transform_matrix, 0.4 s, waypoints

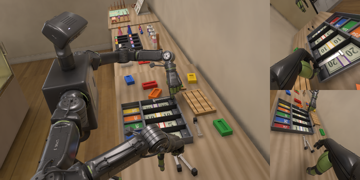R 353 -342 183, 0 0 -100, 63 78 0, 77, tips 15 1 124, 24 92 126, 6 93 125, -10 41 66, -22 39 59. L 497 188 80, -1 -1 -100, -1 100 -1, 5, tips 15 -33 124, 16 -60 126, 7 -45 63, -10 -43 56, -22 -42 51. Base. Camera 249 -911 847, 3 85 -53, 99 -12 -12
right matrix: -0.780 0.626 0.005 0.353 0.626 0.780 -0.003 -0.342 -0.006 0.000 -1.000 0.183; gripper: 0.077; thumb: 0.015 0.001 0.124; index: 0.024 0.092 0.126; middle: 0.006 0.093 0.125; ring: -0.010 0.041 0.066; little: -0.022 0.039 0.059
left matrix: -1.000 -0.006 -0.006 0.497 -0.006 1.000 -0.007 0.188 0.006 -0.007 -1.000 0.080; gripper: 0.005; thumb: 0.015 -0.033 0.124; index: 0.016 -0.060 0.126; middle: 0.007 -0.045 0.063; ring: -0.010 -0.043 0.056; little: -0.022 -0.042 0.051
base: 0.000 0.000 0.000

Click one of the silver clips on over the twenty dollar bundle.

right matrix: -0.780 0.626 0.005 0.353 0.626 0.780 -0.003 -0.343 -0.006 0.000 -1.000 0.183; gripper: 0.076; little: -0.021 0.039 0.059
left matrix: -1.000 -0.006 -0.016 0.497 -0.006 1.000 -0.018 0.188 0.016 -0.018 -1.000 0.051; gripper: 0.000; thumb: 0.020 -0.068 0.108; index: 0.023 -0.026 0.108; middle: 0.007 -0.044 0.063; little: -0.021 -0.042 0.051
